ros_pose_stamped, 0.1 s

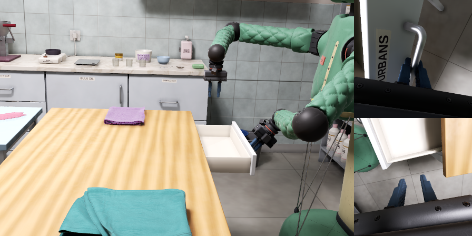R 658 -131 906, 0 0 -100, 100 0 0, 31. L 514 111 700, 64 -1 -77, -77 0 -64, 12. Base. Camera 995 1898 1375, -7 -96 -28, -100 6 4
right_pose: {position: {x: 0.6579, y: -0.1311, z: 0.9058}, orientation: {x: -0.708, y: -0.706, z: 0.000, w: 0.000}}
right_gripper: {position: 0.0313}
left_pose: {position: {x: 0.5137, y: 0.1106, z: 0.6997}, orientation: {x: -0.662, y: 0.667, z: -0.245, w: 0.239}}
left_gripper: {position: 0.0118}
base: {forward: 0.0000, left: 0.0000, turn_left: 0.000}

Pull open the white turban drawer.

right_pose: {position: {x: 0.6576, y: -0.1309, z: 0.9063}, orientation: {x: -0.708, y: -0.706, z: 0.000, w: 0.000}}
left_pose: {position: {x: 0.5061, y: 0.1116, z: 0.7007}, orientation: {x: -0.659, y: 0.671, z: -0.242, w: 0.239}}
left_gripper: {position: 0.0000}
